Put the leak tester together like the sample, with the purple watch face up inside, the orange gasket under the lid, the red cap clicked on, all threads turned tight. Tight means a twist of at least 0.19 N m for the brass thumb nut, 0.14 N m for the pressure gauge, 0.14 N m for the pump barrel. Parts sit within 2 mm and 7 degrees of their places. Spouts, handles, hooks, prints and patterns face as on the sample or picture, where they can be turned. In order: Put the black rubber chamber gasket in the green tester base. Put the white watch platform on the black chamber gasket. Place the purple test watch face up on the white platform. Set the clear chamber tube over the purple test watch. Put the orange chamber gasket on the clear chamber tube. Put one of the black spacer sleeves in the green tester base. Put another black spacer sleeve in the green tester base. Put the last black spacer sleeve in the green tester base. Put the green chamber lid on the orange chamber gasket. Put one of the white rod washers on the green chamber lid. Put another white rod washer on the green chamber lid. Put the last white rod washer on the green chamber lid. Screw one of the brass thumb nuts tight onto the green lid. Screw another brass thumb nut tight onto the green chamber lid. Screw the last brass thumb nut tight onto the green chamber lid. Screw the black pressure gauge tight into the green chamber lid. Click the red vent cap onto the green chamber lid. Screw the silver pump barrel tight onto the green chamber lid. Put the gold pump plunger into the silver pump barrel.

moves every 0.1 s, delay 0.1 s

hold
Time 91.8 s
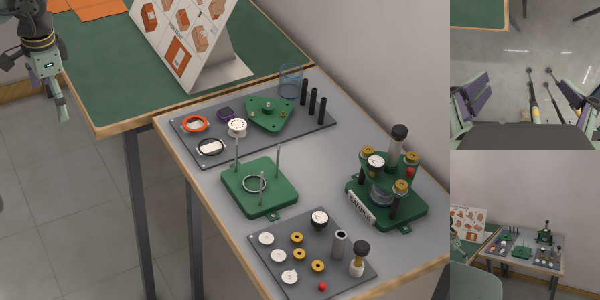C544 R412710507500600500550500414120e326670488

Re501505504
Re501513509
hold
Re501506504
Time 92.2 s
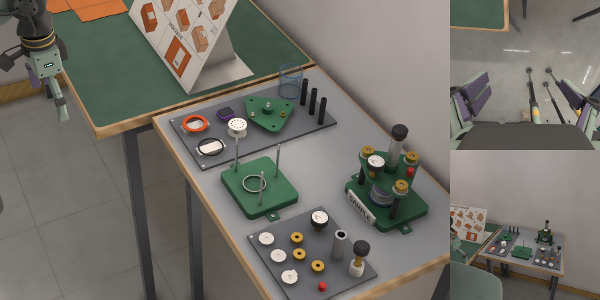C544 R412710507500600500550500414120e326673490

hold
hold
hold
B502501500
B510504500
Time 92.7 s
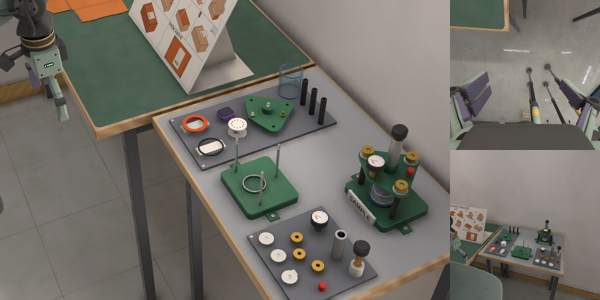C544 R412710507500600500550500414120e327674491

B522509500
B536515500
B545519500
B552522500
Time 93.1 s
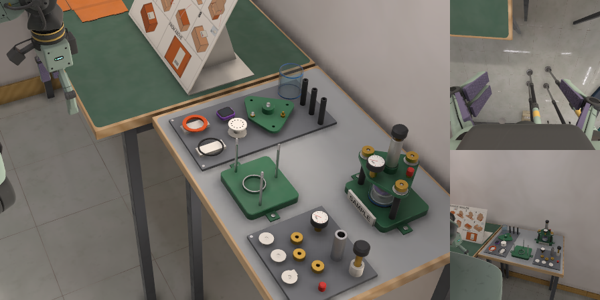C544 R421710519500600500550500414120e336674503

B555524501
B556524501
B550521500
B543518500
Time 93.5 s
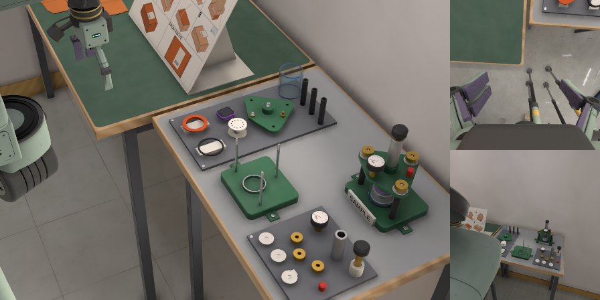C544 R436710540500600500550500414120e351674523

B532513500
B520508500
hold
hold
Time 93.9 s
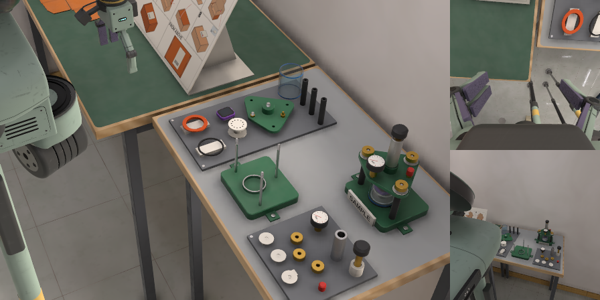C544 R443710548500600500550500414120e358674532

hold
hold
hold
hold
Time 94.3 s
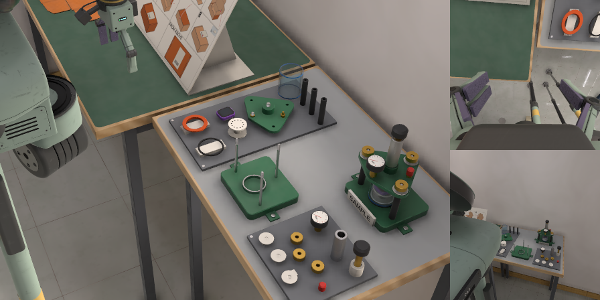C544 R443710548500600500550500414120e357674531

R501499499500500500460
R507497496500500500460
R516495491500501500460
R529501484500502500460
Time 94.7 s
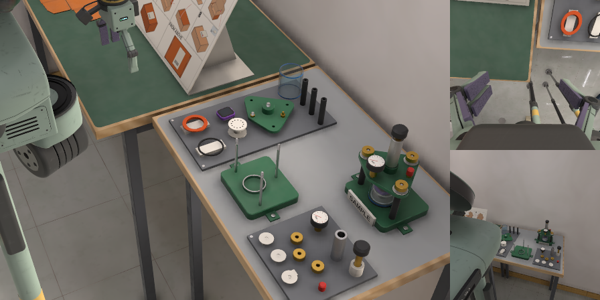C544 R445709546500600500550500414112e360672533

R538509478500502500460
R543513475500502500460e538497528
R546514474500502500460e543498529
R547516473500502499460e547496525
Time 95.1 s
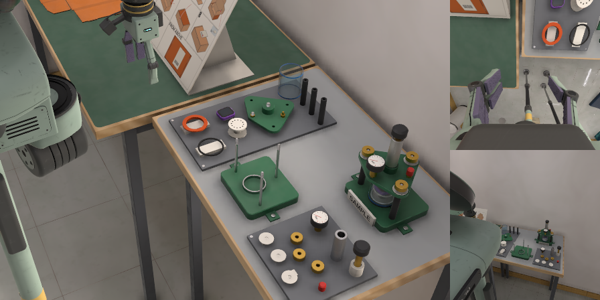C544 R464714536499600500547500412072e376669544

R545516473500502499460e550504526
R544515474500501499460e552506524
R541516477499501499460e550508520
R530515484e539514516
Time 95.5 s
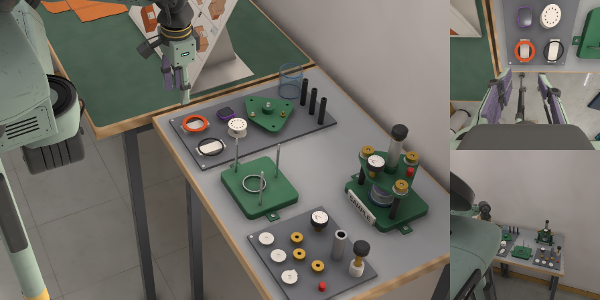C544 R481720526499600500546501411041e398670553

R519513490500501499500e525514511
R508508495
hold
R500500500
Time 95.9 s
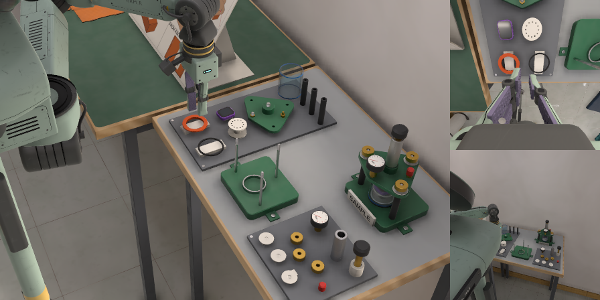C544 R488724522500600500545500410014e405674556

hold
R500499500
R500492500
R501487500
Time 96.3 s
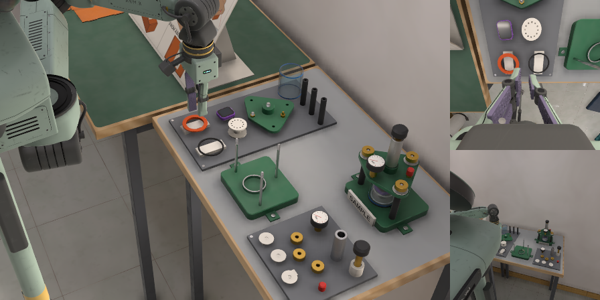C544 R488722522500600500545500410014e405673556

R504500498
R508520497
R507534497
R505537498e506513505
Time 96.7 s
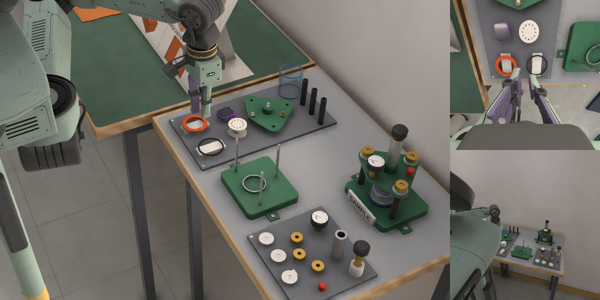C544 R490731521500600500544500410014e408676557

R502531498e503509503
R501520499
R500510500
hold
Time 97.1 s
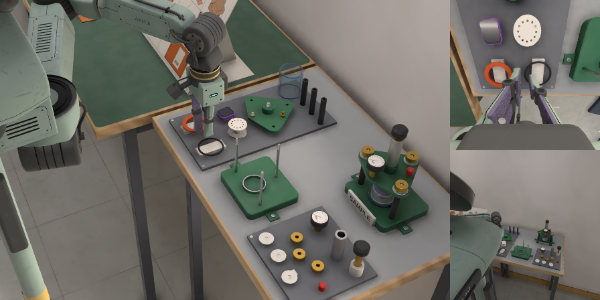C544 R491739520500600500544500410014e409679559

hold
hold
R500506499
R500512499
R500514499
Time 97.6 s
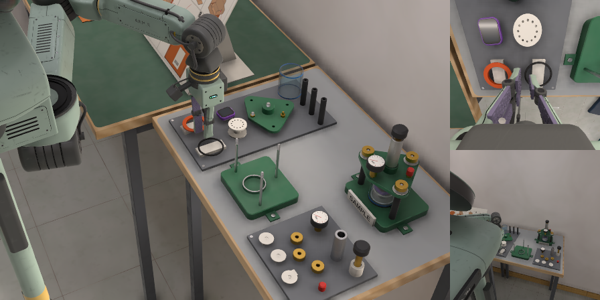C544 R491741520500600500544500410014e409680559

R500512499
R500508500
hold
R500503500500500501486
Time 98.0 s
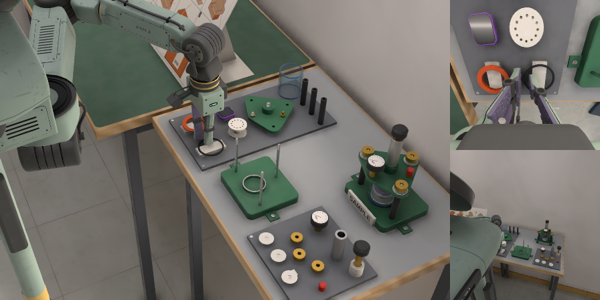C544 R491744520500600500545500410014e409682559

hold
hold
R499503501
hold
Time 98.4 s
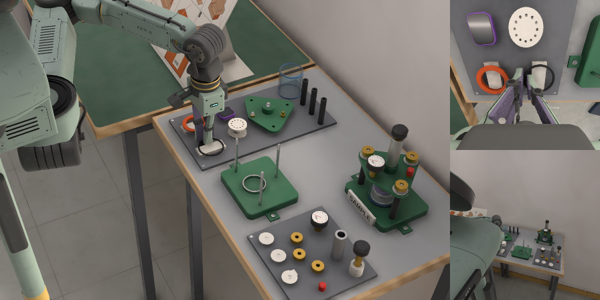C544 R491745520500600500545500410004e410682559

hold
hold
hold
hold
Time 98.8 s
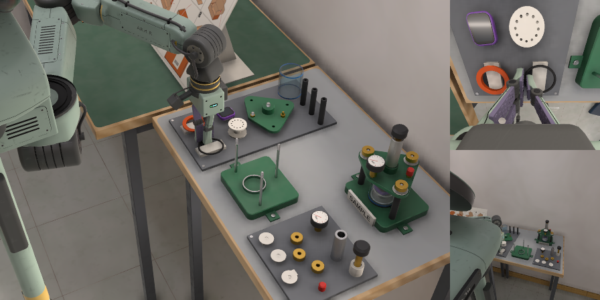C544 R491745520500600500545500410003e410682559

hold
R500491500
R501480499500501500500
R505468495500503500500e506484496
R511461488500506500500e514480495
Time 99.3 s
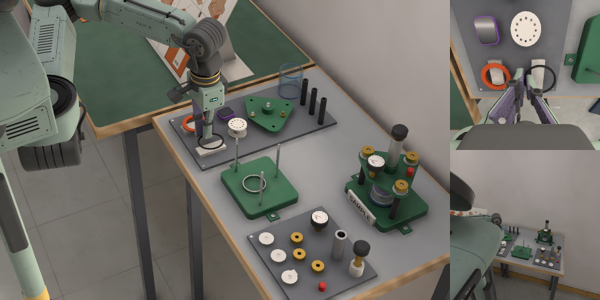C544 R492737519500600500543500410003e410678559

R516457483500507500500e522479494
R518458481500506500500e526480493
R520463478500508500500e530481492
R523471475500510500500e534484492
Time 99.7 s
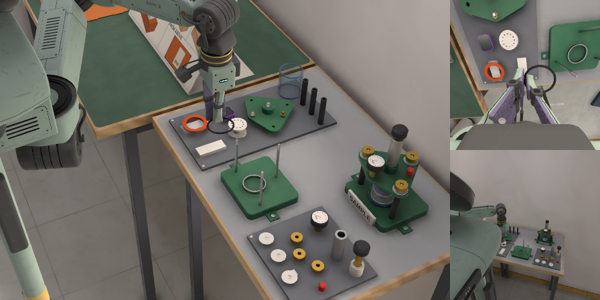C544 R500718509500600500530500405003e421669555

R527482471500513500500e541491492
R529494470500514500500e550510496
R529502469499515500500e550516496
R527509471499514499500
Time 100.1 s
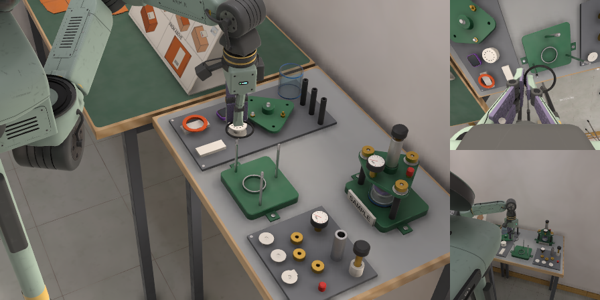C544 R511715498499600500512500401003e442671553

R519523478500509499500
R511538487
R505546494e508519504
R502545498e503517505
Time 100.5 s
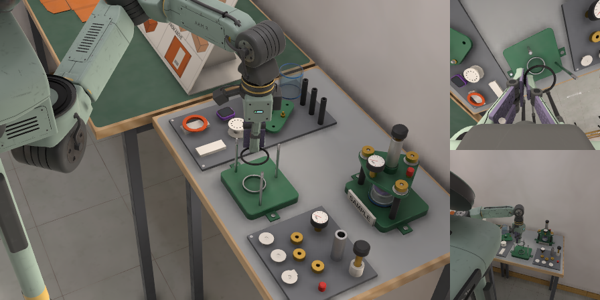C544 R517732491499600500504500400003e451677552

R500535500e501514504
R499523500e500510503
R499511500
R500503500
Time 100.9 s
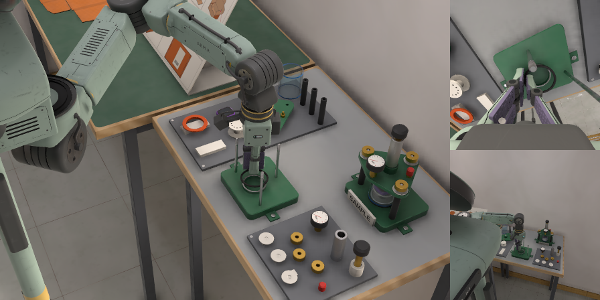C544 R517740491500600500504500400003e452681553

hold
hold
R500500500504501500500
R500501498512501501500
R501502497516500501500
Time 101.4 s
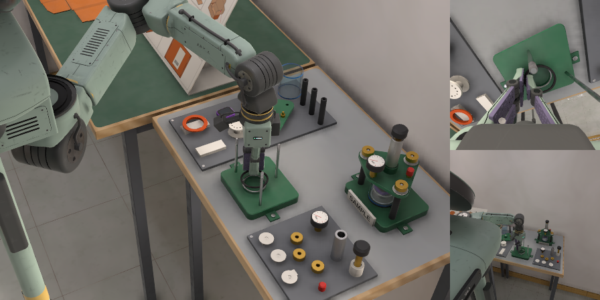C544 R517740491500600504504504400003e455678551

R501502498514500501500
R500503499509500500500
R500505499504500500500
R500505500
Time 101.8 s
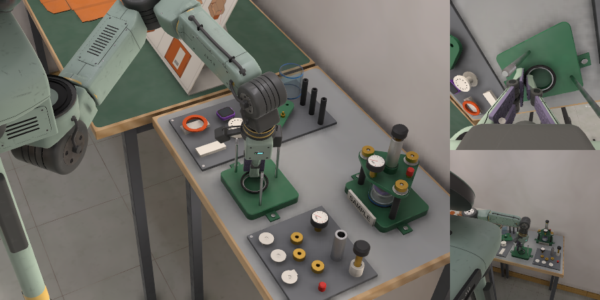C544 R517742490499597522504522403003e461674546

hold
hold
R500501500
R500500500500500500510
R500500500500500500508
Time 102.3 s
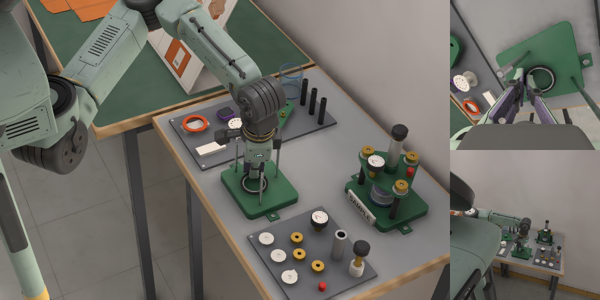C544 R517742490499597523504523403006e461674546

hold
hold
R500500500498500500500
R500498499492500500500
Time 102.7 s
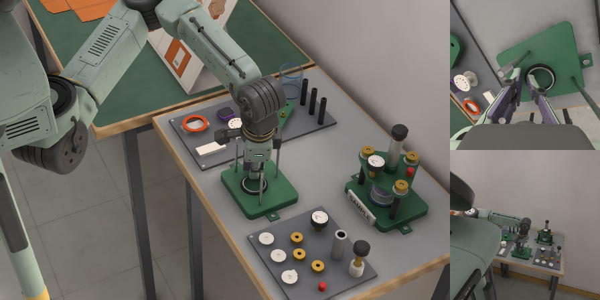C544 R517742490499598520504520402013e461674546

R500496499486500499500e482514515
R500494501485500499500e479514516
R500490502488501499540
R499482506493503500540
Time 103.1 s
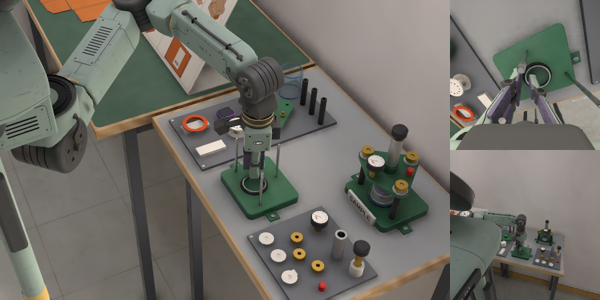C544 R517739490500600502503502400016e453679552

R497474511497504500539
R496465518500505500500
R495459523500505500500e483487501
R495461525500506501500e482488502
